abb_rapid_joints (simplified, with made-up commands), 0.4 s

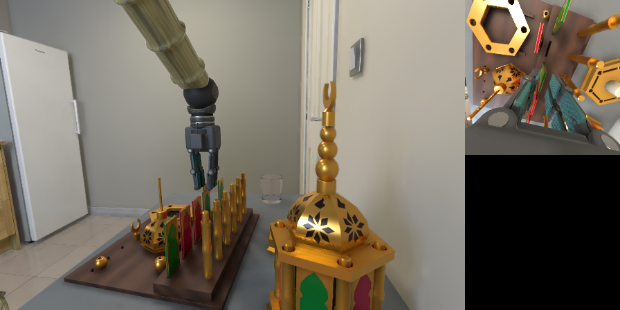R joints 130 17 40 101 -52 -54 -5, 739 -46 163, 1 0 -100, 86 -51 0, 22. Torso joints 581. Base. Camera 637 -674 334, 27 95 -16, 96 -28 -3
MoveAbsJ [129.8,17.3,39.6,101.3,-51.8,-54.3,-5.1], v10, fine, tool0;
g_MoveTo 22.3;
Set_torso [580.9];
Set_base [0.0,0.0,0.0];

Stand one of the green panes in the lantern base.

MoveAbsJ [127.8,16.9,39.3,101.1,-53.0,-53.1,-4.5], v80, fine, tool0;
Set_torso [581.7];
Set_base [0.2,0.0,0.0];
